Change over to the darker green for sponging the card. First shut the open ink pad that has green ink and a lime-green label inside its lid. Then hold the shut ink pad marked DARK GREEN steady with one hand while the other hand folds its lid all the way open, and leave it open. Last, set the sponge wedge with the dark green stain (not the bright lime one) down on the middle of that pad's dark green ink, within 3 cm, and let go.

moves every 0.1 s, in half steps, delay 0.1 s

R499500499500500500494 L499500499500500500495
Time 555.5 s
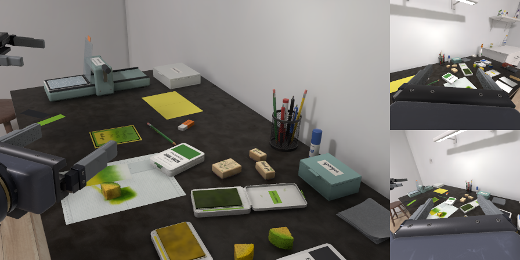C526 R461562368537507592593501462110e410486310 L406566483599507493492506401110e340489460

R513510515496494502500 L508506491497502503500
R533526540489486506500 L522518483492506509500
R549538561483478512500 L539528474489510514500
R557544568480476512500 L546534469486512517500
R559546571479476510500 L547536465486512520500
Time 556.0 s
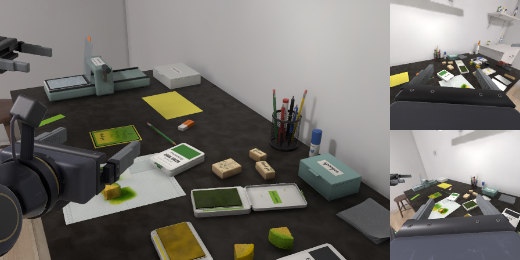C526 R470569380523519595597504476104e423490307 L413572478598515486486498401105e341490463

R562548574479478510500 L549538464486512520500
R564548572479480510500 L547538465488512521500
R562548571482482510500 L546538467489510523500
R562548571483484509500 L547538465489510523500
R564548569482488507500 L549538464491510521500
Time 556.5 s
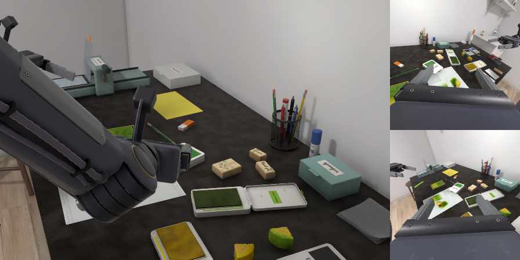C526 R485581397504535594599510492104e442498311 L425581470592530474478484404105e343492467

R564548569482492507500 L547540465492510523500
R564548569483494506500 L547540465493510524500
R567550569486498506500 L549540464495510526500
R566548567489504503500 L549540464496508524500
R569548566489510503500 L550542465498508526500
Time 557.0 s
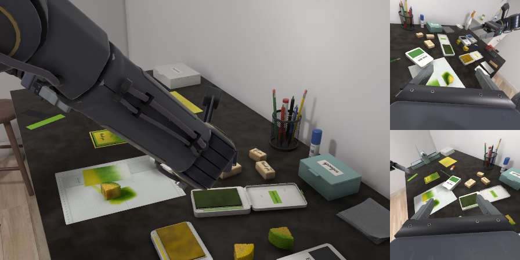C526 R502594416496548588599515496104e461510326 L439592461581546464474472407105e352496475

R569550566490516502500 L550542465499506527500
R571550565493524502500 L552542466502506527500
R569548561494532503500 L552542466505504524500
R565544554496536502500 L553542468506504523500
R559540545496538502500 L553544468509502522500
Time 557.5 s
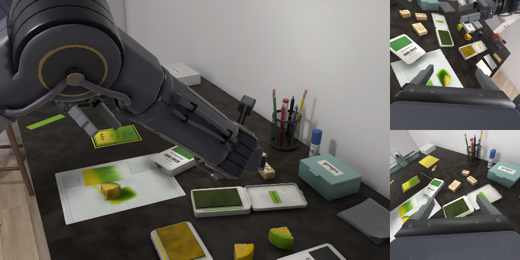C526 R522608436513555583595517473104e471525346 L454605452564565460477467409105e372502479

R549534536496540502500 L553544468512500522500
R543530527496540502500 L555544469513498521500
R537526522494540503500 L555542472516496518500
R533524518494538503500 L556544473517494514500
R526522514493536502500 L555542475519492510500
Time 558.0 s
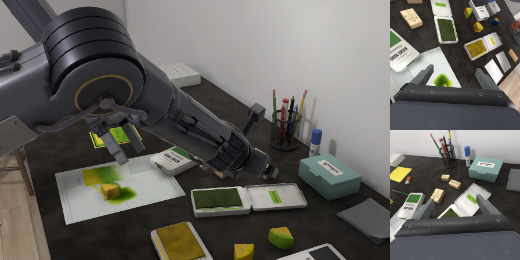C526 R533617444539559571580517442104e474533352 L469617444552580470484475405105e395505467

R523524508490538504500 L557542475523490505500
R521518504492538506500 L556538479523488500500
R519516507492538506500e503532531 L553536485523486494500
R516516504489536506500 L545532491518484490500
R511516503489534506500 L541528492515484484500
